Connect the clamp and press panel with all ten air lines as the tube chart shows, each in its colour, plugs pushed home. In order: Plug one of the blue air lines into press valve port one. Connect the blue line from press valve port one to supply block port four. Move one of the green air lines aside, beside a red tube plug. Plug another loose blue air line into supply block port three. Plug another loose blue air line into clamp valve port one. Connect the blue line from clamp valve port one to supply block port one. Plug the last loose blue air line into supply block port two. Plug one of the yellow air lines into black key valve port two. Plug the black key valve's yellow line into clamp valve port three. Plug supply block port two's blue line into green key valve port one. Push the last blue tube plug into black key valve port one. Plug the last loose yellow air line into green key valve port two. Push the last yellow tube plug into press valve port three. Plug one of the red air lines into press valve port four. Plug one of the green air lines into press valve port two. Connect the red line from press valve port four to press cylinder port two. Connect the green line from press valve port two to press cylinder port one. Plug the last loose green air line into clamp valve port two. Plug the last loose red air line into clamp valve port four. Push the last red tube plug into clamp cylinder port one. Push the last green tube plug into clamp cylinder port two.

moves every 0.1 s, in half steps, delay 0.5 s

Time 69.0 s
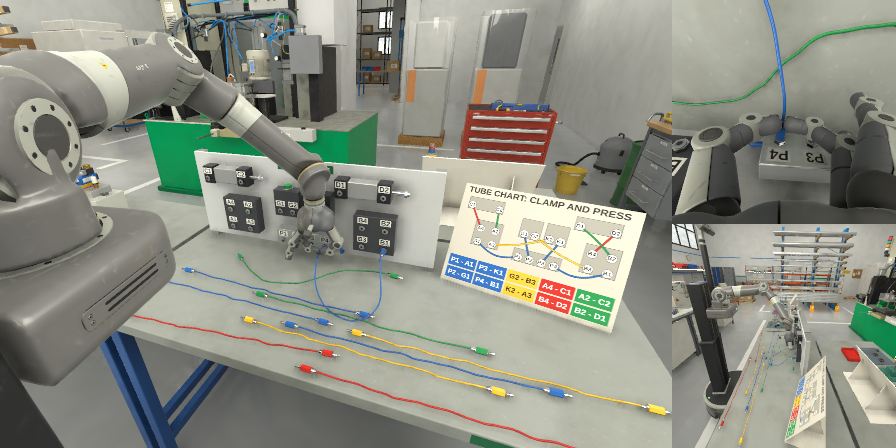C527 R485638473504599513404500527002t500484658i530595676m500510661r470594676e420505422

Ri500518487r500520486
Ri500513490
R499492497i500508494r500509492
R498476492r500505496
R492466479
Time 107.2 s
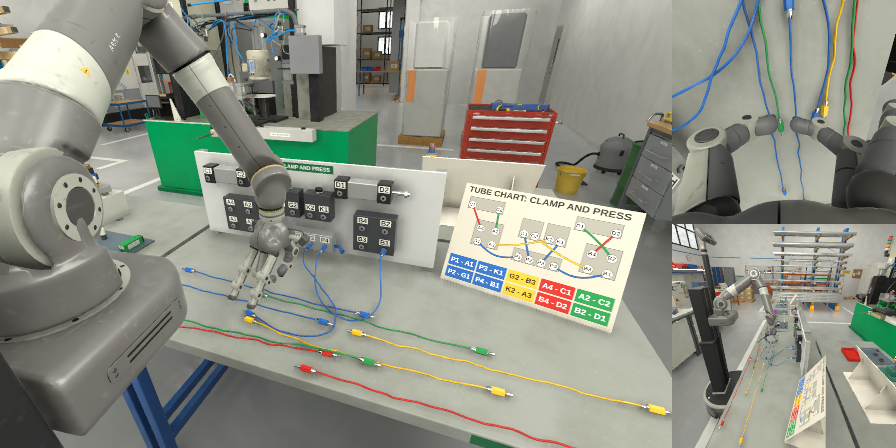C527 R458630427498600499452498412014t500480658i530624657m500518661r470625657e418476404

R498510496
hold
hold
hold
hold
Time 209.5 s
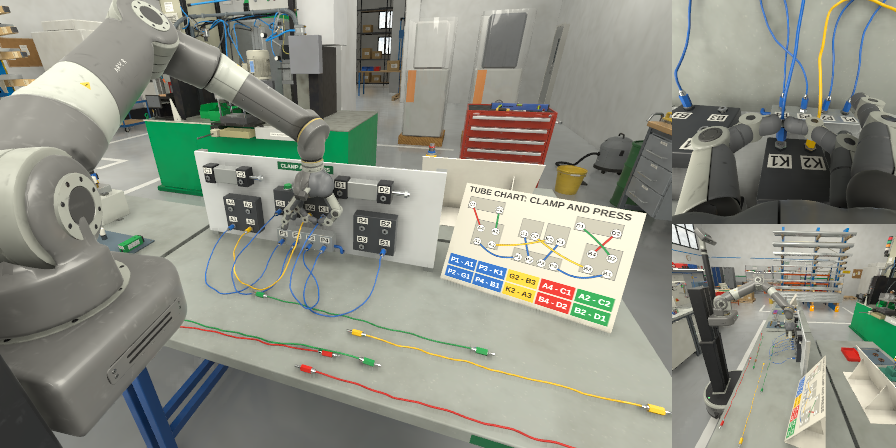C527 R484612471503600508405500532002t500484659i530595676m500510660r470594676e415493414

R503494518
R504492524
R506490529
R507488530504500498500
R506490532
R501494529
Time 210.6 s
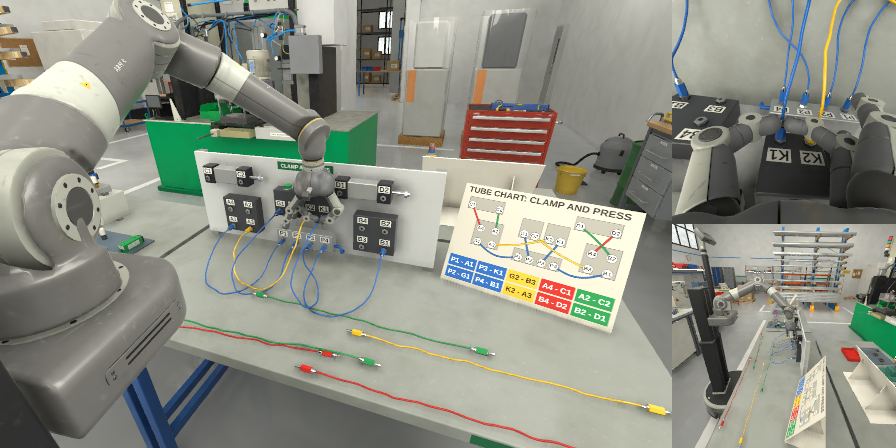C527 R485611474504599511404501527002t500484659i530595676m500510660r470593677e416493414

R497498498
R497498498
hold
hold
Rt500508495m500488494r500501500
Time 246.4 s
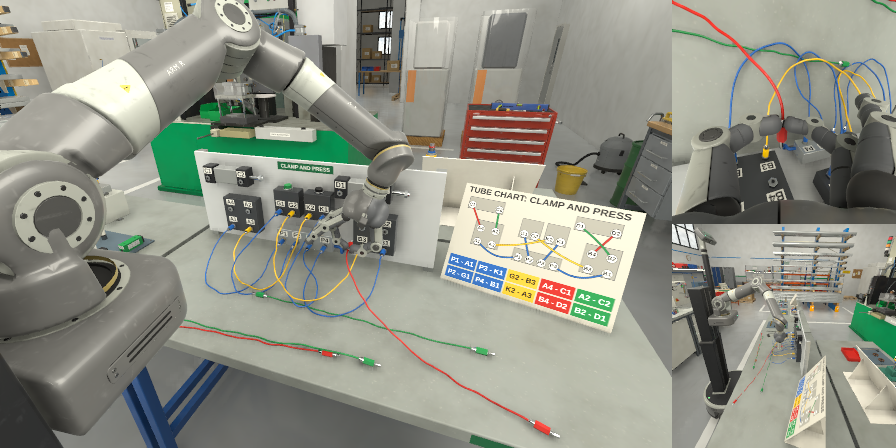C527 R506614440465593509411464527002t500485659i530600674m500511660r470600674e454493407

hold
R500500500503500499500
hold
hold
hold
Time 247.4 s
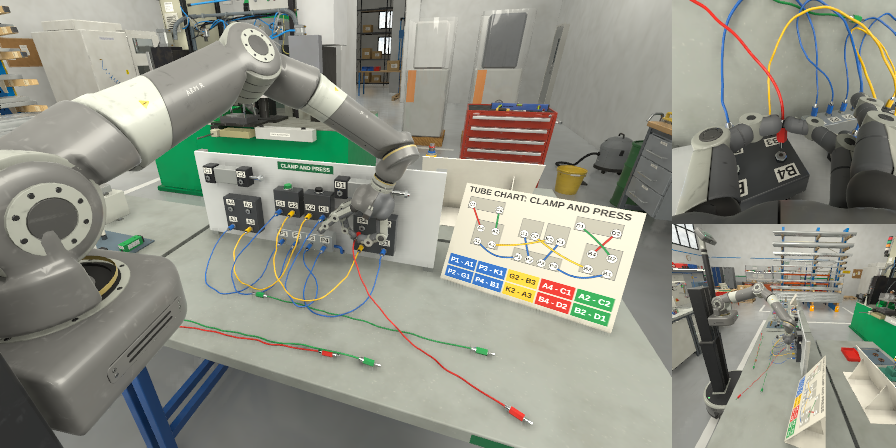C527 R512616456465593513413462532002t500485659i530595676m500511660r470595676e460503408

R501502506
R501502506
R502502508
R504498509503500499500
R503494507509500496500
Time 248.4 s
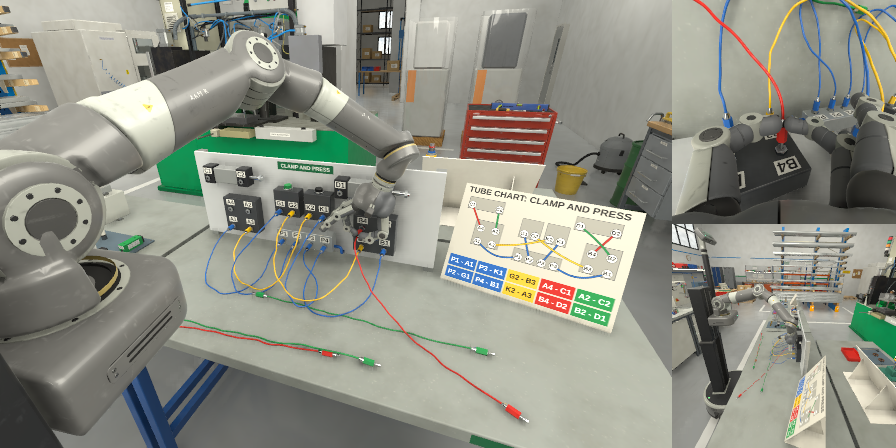C527 R513617460466593514412463530002t500485659i530595676m500511660r470595676e461506408

hold
hold
hold
R500496512503500499500
R501496514506500499500
R501496517509498496500
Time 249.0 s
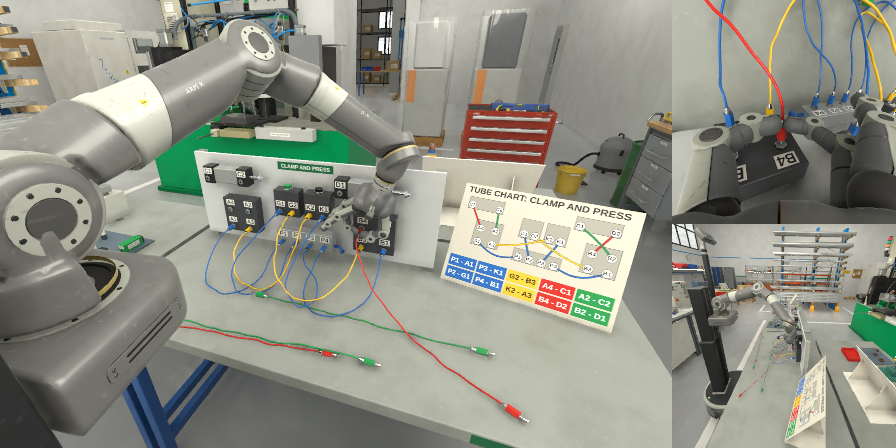C527 R514616460467592521412462528002t500485659i530595676m500510660r470595676e460502407

R501496517509498496500
R501492522
R503492525
R503490530
R503488533
R502490534
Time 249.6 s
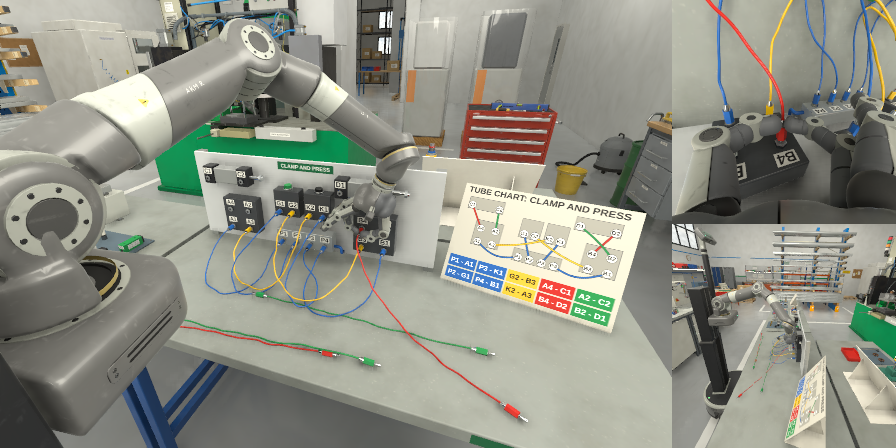C527 R514616461468592524411463526002t500485659i530595676m500510660r470595676e460502407

R499494532
R500494526
R501496524
R501496517
R498494508
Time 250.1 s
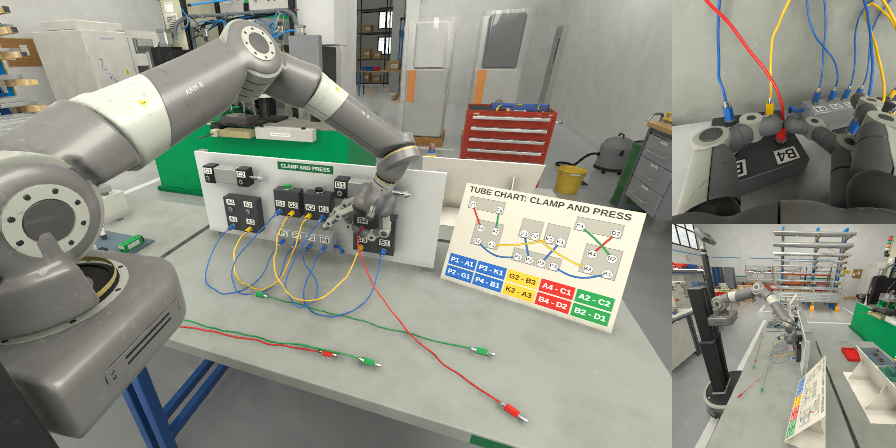C527 R515615463469592524411463526002t500485659i530595676m500510661r470595676e461502407

R496496502
R496496500
R496496500
hold
hold
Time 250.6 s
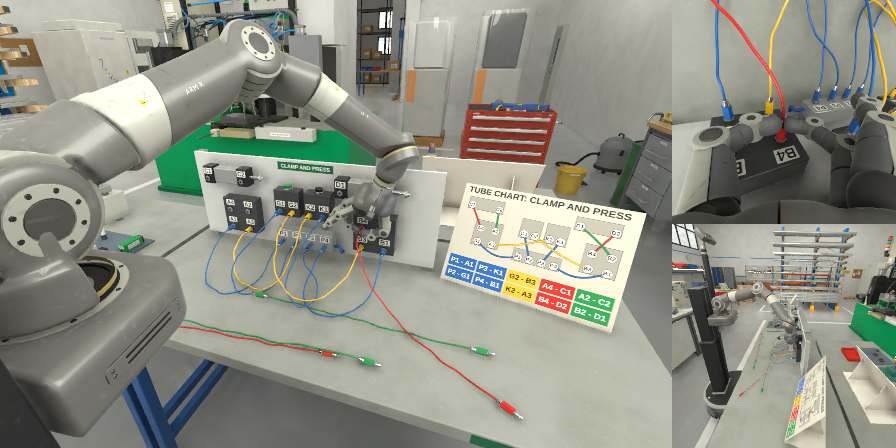C527 R515616463469592525411463526002t500485659i530595676m500510661r470595676e461502407

Rt500508495m500488493
Rt500500499m500499500
Rt500498500m500502500
R497498498t500497500m500503500
Rt500496500m500505500
Rt500495500i500508496m500507500r500508496
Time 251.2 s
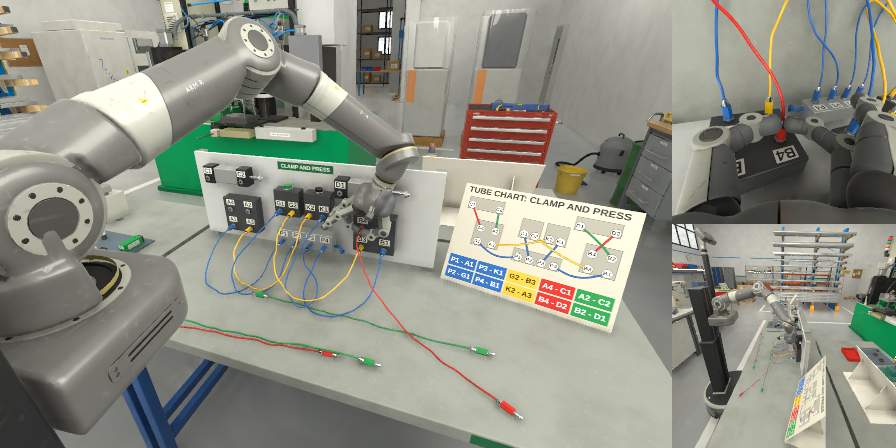C527 R515616463469592525411463526002t500485659i530595676m500510661r470595676e460501407

Rt500498499i500517491r500517491
Ri500520487m500503499r500518489
Ri500518487r500515490
Ri500512491r500511491
R502492497t500501500i500509493r500510492
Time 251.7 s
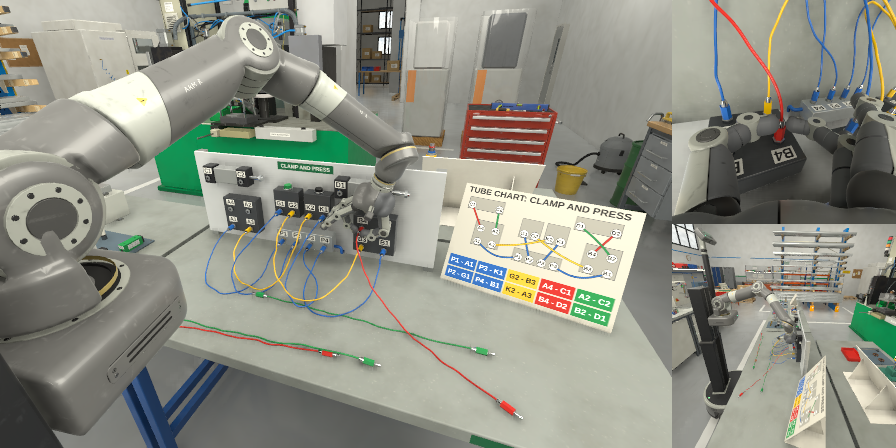C527 R514615462469592526411463525009t500481659i530595676m500514661r470595676e460501407

R506478490r500507494
R501466475
R488462455i500502498
R466456444498490499500i500502498r500501499
R445450445496474495500
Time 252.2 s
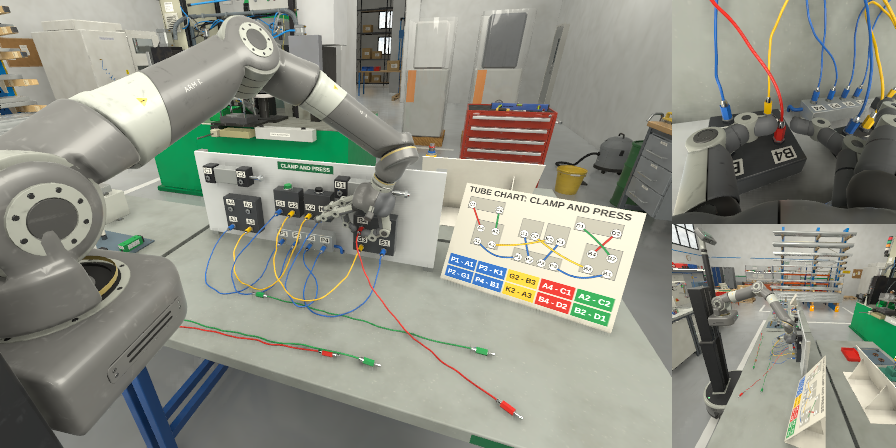C527 R514615462469592525411463525014t500480658i530622660m500518660r470618662e460501407

R423450457494458491500
R406458473493446489500i500503497
R398470482492436486500
R396484486492432486500
R398500487495432485500
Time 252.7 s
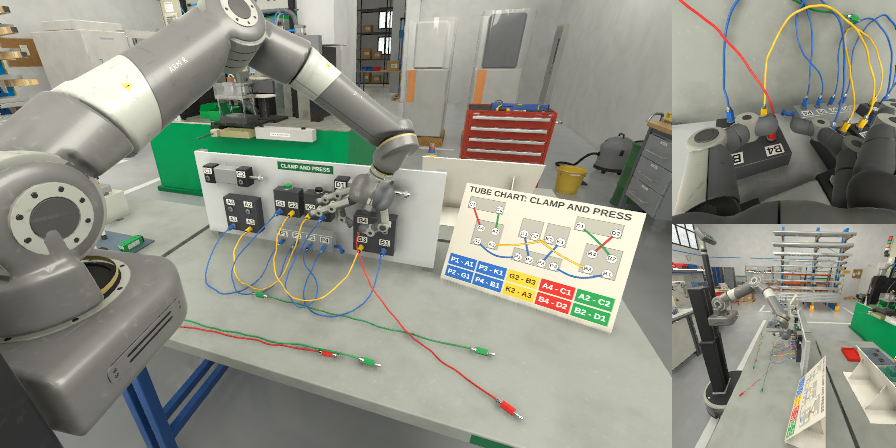C527 R510605452469592524409464520014t500481658i530623659m500518660r470624657e456490404

R401512486496432483500
R401524486499434483500e398488494
R403532485503434483500e401490489
R404546484505434484500e412494486
R409556484506438487500
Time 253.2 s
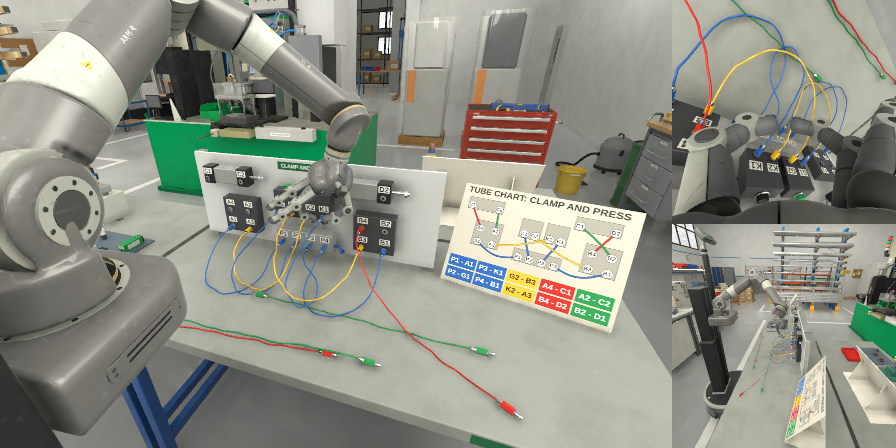C527 R484597445474596503408476470014t500481658i530622659m500518660r470624657e433476403

R420570486505448489500
R436582489506458490500
R456588492506470494500
R477584495
R495574497500498500500
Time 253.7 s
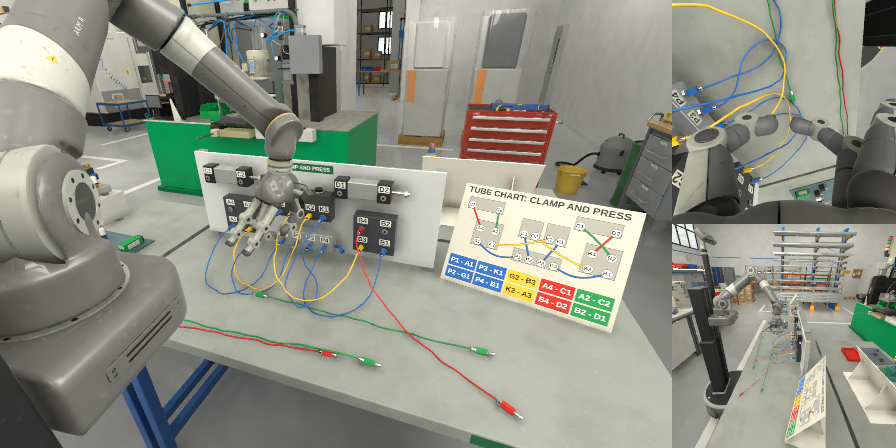C527 R458607440491599494442490419014t500481658i530622659m500518660r470625657e406472401

R500558500
R500538500
R500518500
hold
hold
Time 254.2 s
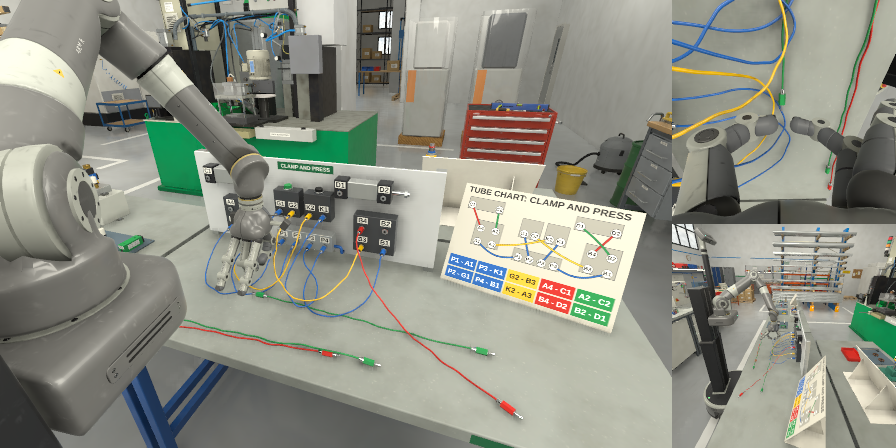C527 R445629438499600496466496406014t500481658i530622659m500518660r470625657e397480404

hold
hold
hold
hold
R508522495
R514544492500498500500
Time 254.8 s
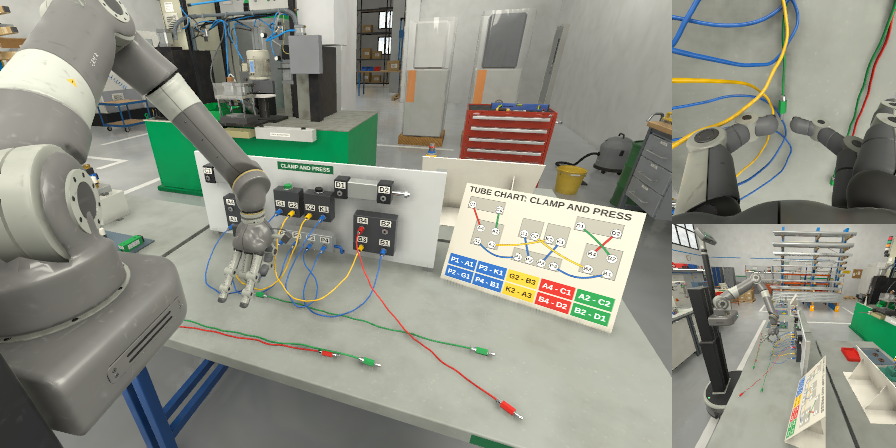C527 R445636438499600496466496406014t500481658i530622659m500518660r470625657e399486409

R513556494502496501500
R507554497
R501542498
R498530499
R500516500
hold
R500500500
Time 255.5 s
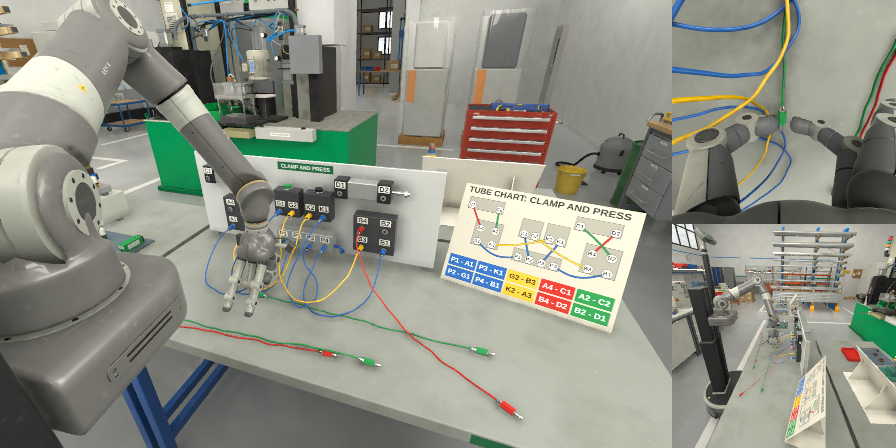C527 R447643437499600496467496406014t500481658i530622659m500518660r470625657e403491412

hold
hold
hold
hold
Rt500505500i500502498m500495500
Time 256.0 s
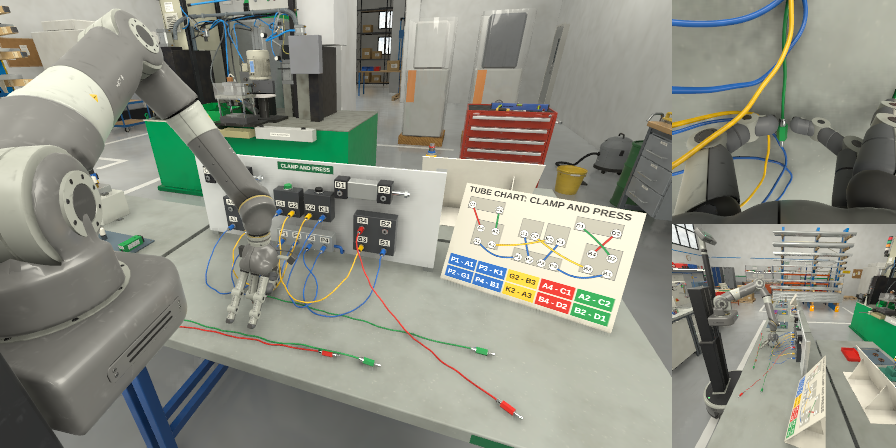C527 R447651437498600497468497405014t500481658i530622659m500518660r470625657e406497415

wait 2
Rt500504500i500503497m500495500
Rt500504500m500495500
Rt500502498i500503497m500496498r500499501
Rt500508495i500500499m500486492r500494505
Rt500514491i500497503m500479486r500493506
R500496500t500515491i500494505m500478486r500492506
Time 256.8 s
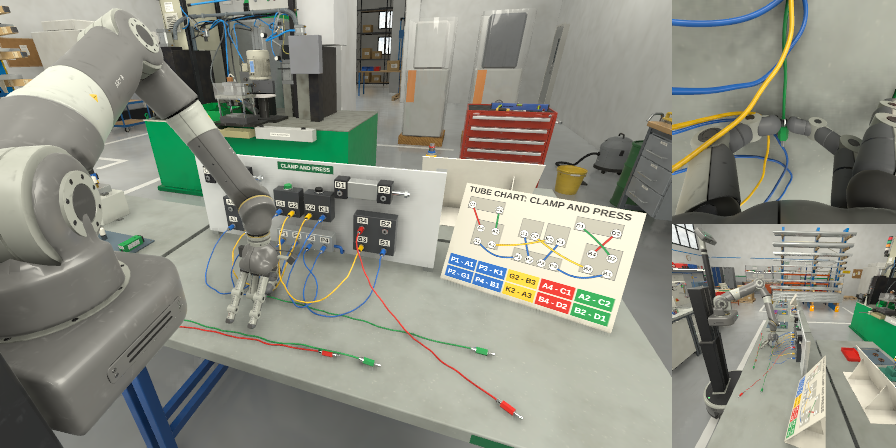C527 R447651437499600497468497405007t500484658i530621660m500514660r470625657e406497415

R500488500i500494504r500492506
R497478489i500493505r500492506
R491472473i500495504m500477485r500492505
R485468451i500493504r500492505
R485462430i500496502r500492505
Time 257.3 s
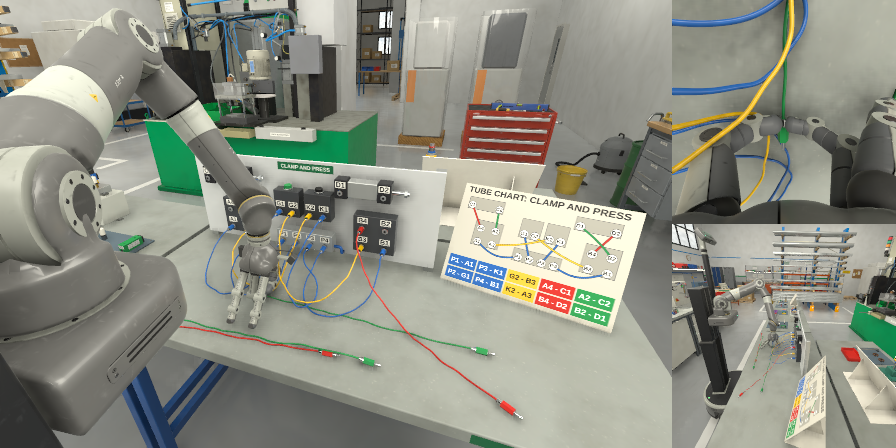C527 R447651437499600497468497405002t500485658i530618663m500511660r470621660e406497415

R491458415t500515490i500499500r500492505
R500458404i500505497r500492504
R520460407
R546460418r500496502
R570458432498502499500r500496501
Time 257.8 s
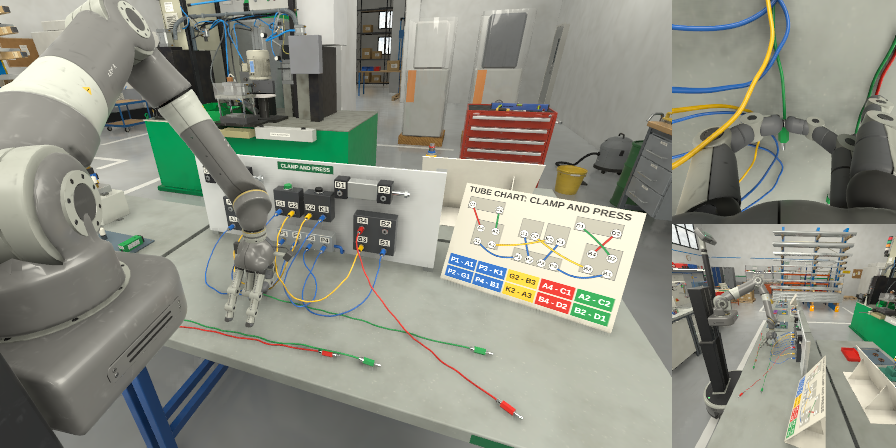C527 R445645431499600497468497405002t500486659i530608670m500511660r470608670e405489411

R584460444498508499500
R590460452499520502500
R594462457500532500500
R596462465498542499500
R598462474498550499500
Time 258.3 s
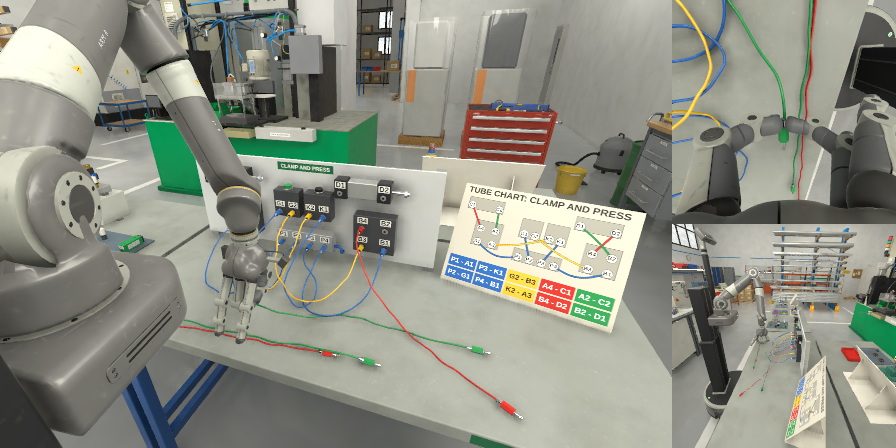C527 R449634407499600498468497405002t500486659i530607671m500511660r470597675e414473402

R601464485501556498500
R603464500501560498500
R601466519498562499500
R592468542499564497500
R581474564499564497500
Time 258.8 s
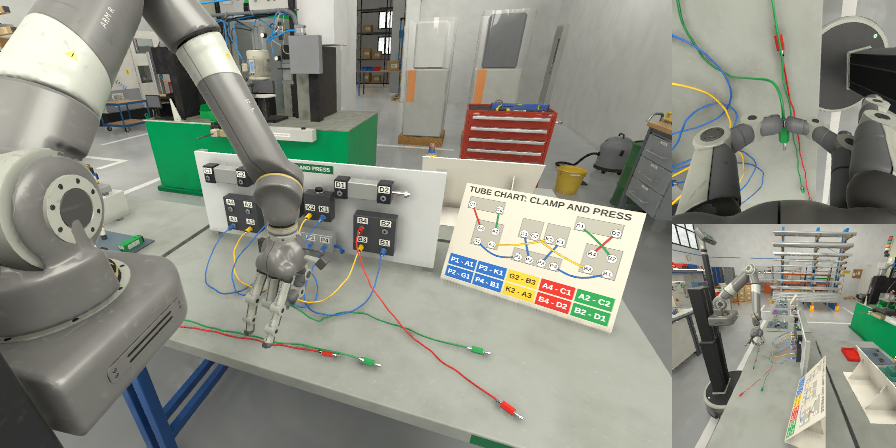C527 R473623394498600498447497415002t500486658i530608671m500511661r470594676e426467397

R570480578501564498500
R558484589501562498500
R548488598501558498500
R544494600499554497500
R543498602499548497500
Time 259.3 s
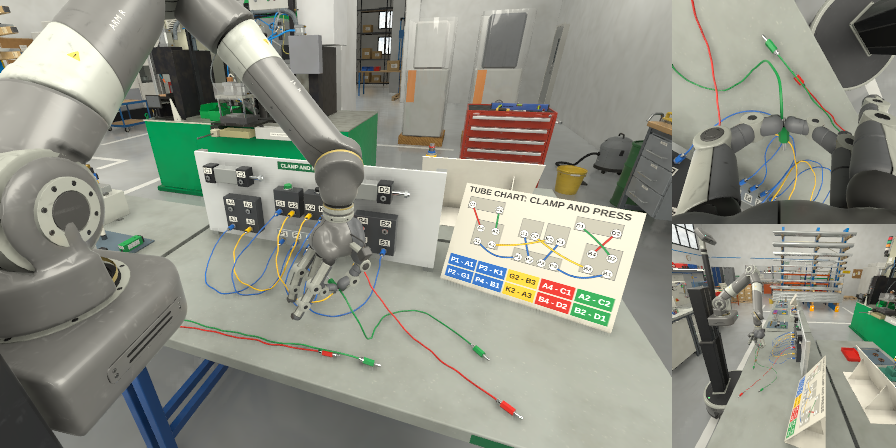C527 R501613396498600499409498458002t500486658i530608671m500511661r470594676e434472399

R541504598502538497500
R538514591503524499500
R531522580503514499500
R525530562
R517528548
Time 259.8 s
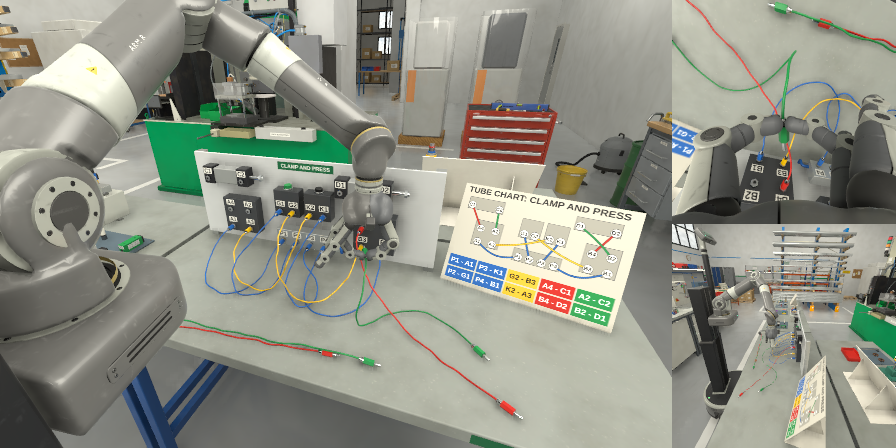C527 R516609418499600500400499509002t500486658i530608671m500511661r470594676e437484407

R512522533
R508514521
R504508509
hold
hold
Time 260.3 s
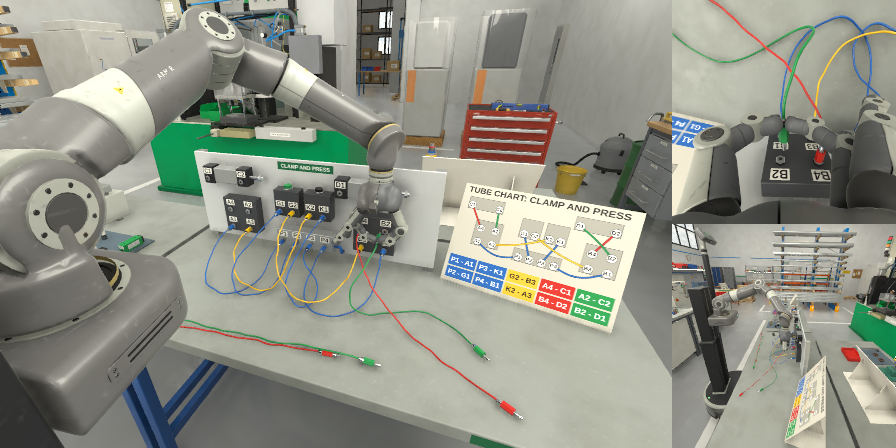C527 R526613444500600499406500534002t500486658i530608671m500511661r470594676e445499412

hold
hold
hold
hold
R504500505
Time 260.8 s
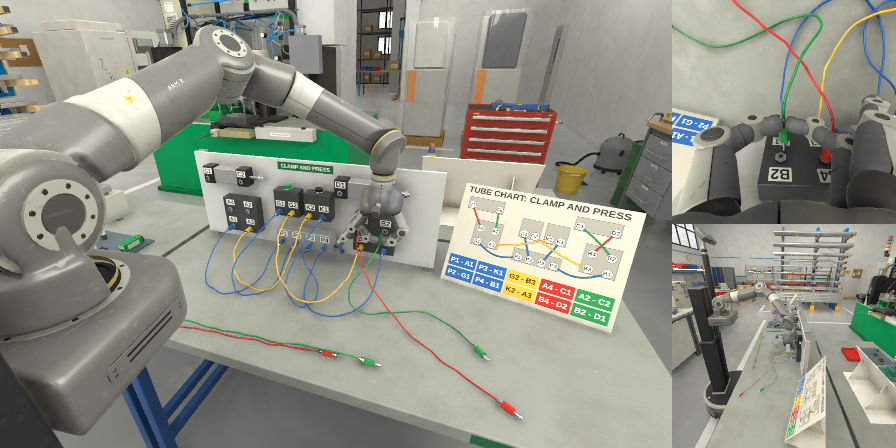C527 R528617450500600500406500534002t500486658i530608671m500511661r470594676e448503413

R508502510500502500500
R509504512500504500500
R508504514
R505502510501502498500
R504502505
R501502506
R501504506
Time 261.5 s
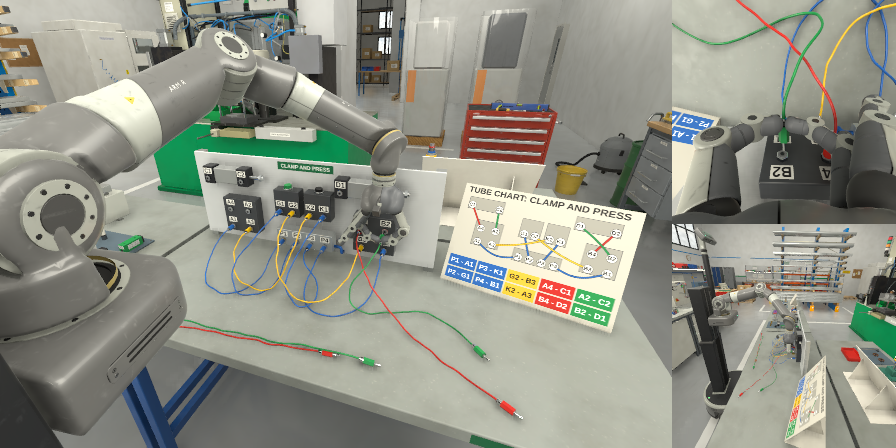C527 R529617451500600500406500535002t500486658i530608671m500511661r470594676e448504413

R503502507
R503498507502498501500
R500490507508494498500
R496482510515488495500
R495482509512492496500
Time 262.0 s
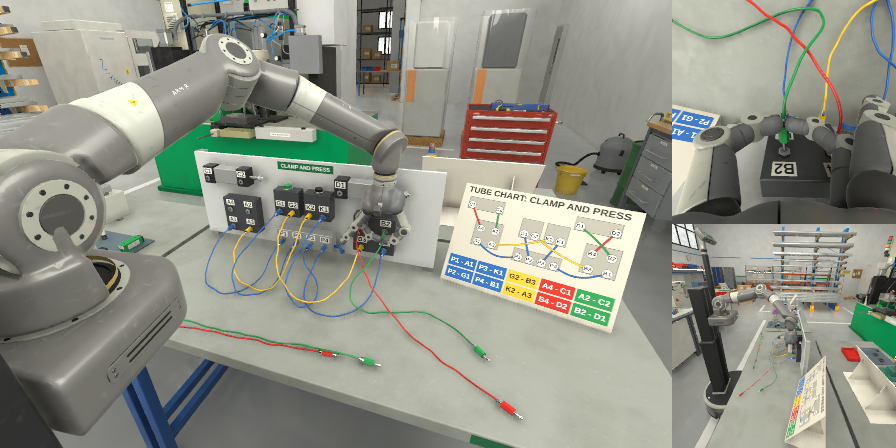C527 R531618453501600501407500537002t500486658i530608671m500511661r470594676e450506414

hold
hold
hold
R500496507501498498500
hold
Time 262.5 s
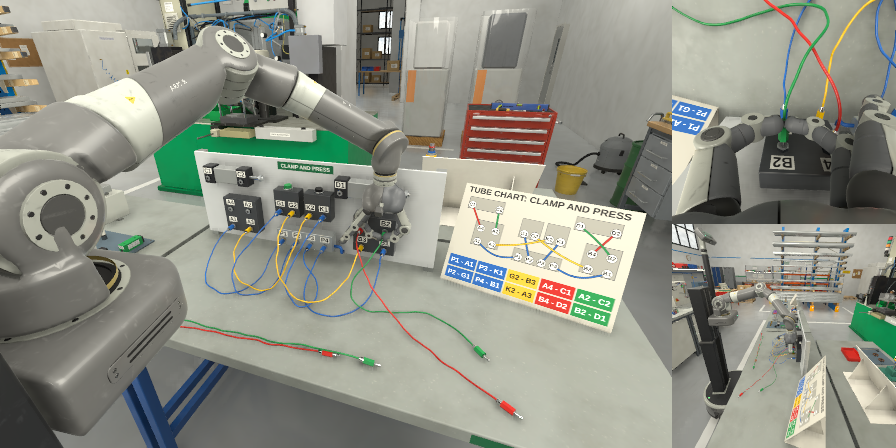C527 R531617454502600506405500532001t500487658i530608671m500511661r470594676e449504413

hold
hold
R500498512503498499500
R501498514506496499500
R500496516508494498500
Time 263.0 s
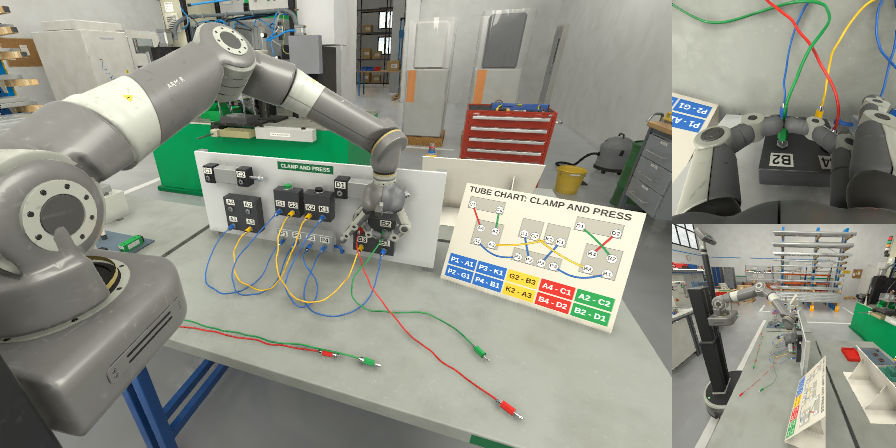C527 R531616454503600508405500531001t500487658i530608671m500511661r470594676e448502413

R500494516508494498500
R501494522507496497500
R500494526
R502490532
R502488534
R501492529
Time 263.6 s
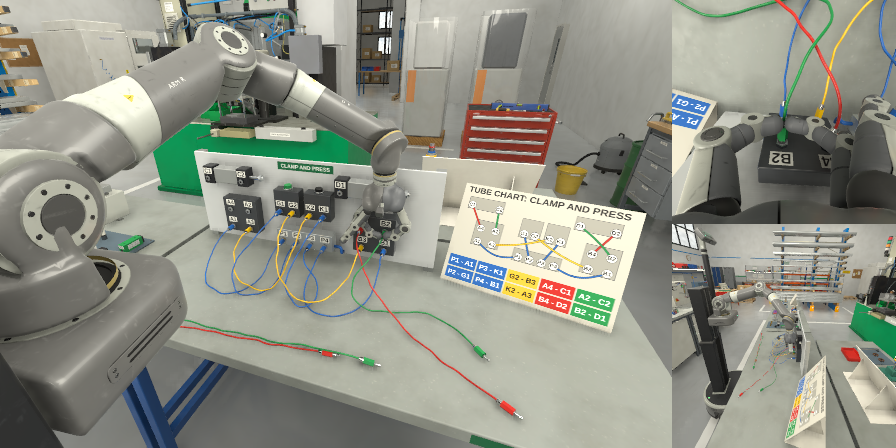C527 R531616455503599510404500529001t500487658i530608671m500511661r470594676e449502413

R498494529
R501494529
R503494525504498500500
R500494519
R498494511
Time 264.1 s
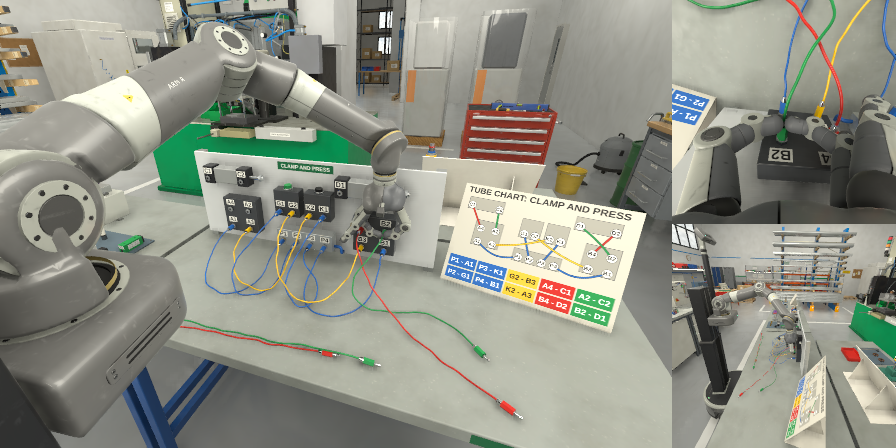C527 R532616457504599511404500528001t500487659i530608671m500511661r470594676e449502413

R497494505
R494496501
R496496500
hold
hold
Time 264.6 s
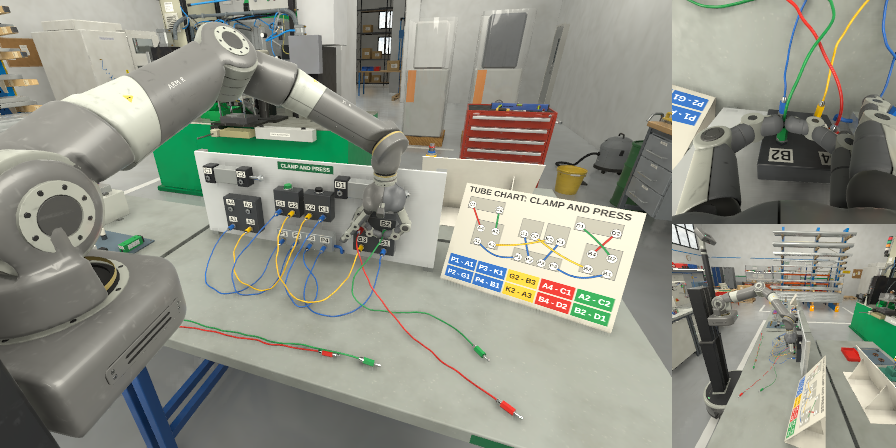C527 R531616457503599512404500528001t500487659i530608671m500511661r470594676e449502412

Rt500508495m500488493
Rt500499500m500499500
Rt500498500m500501500
Rt500497500m500503500
Rt500496500m500505500
Rt500495500i500505497m500507500r500509496
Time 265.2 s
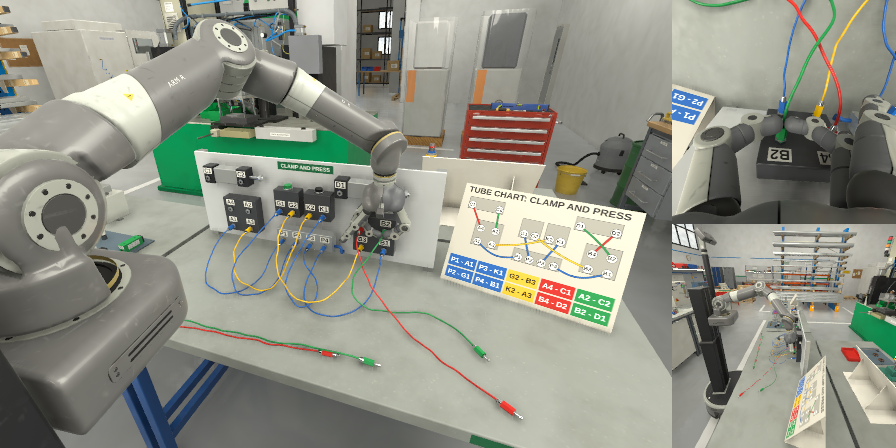C527 R531616457504599513404500528001t500486659i530608671m500511661r470594676e448501412

Rt500497499i500511492m500504499r500519490
R500500500r500517490
Ri500506495r500518488
Ri500505495r500513490
R499492497i500507494r500510493
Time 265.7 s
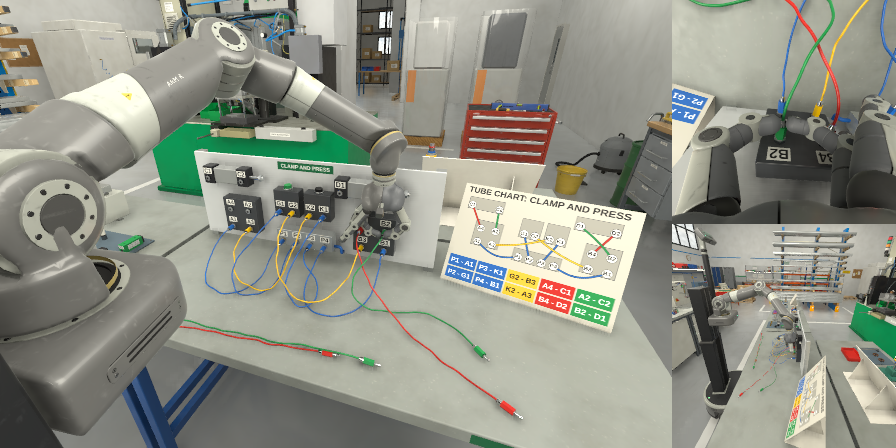C527 R531615456504599513404500527007t500483659i530608671m500513661r470594676e448501412

R497476493i500507494r500505496
R493466477
R488466455
R494474433500510500500i500501499r500504496
R513486414497526501500r500505496
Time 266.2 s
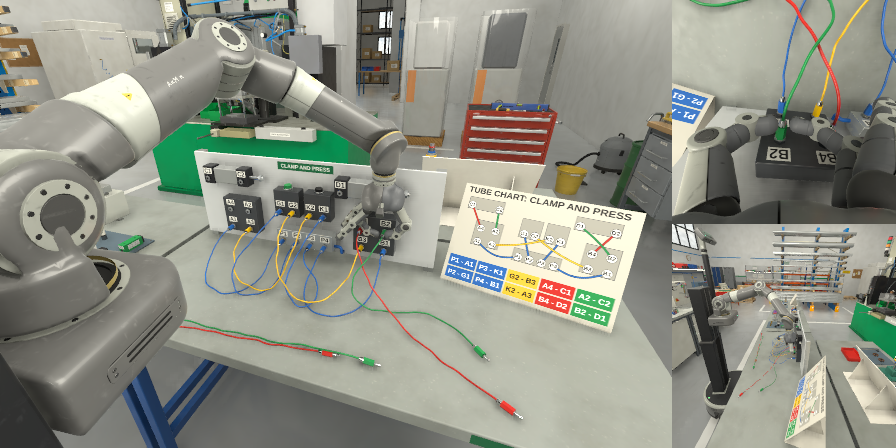C527 R531615456504599513404500527013t500481658i530617663m500517660r470619661e448501412

R529500407496540502500
R538512408496554502500r500503497
R542516413496562502500
R540518419497564505500
R539518425497564505500
